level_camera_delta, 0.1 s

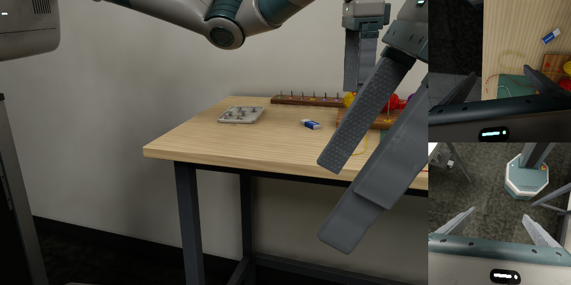R 95 148 289, -46 88 10, 25 2 97, 128. L 260 162 707, 0 100 0, 17 0 99, 128. Base. Camera 289, -2 33 94, 100 6 0

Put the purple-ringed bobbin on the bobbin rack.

R500499501500500500500 L496501509500500500489 B500500500
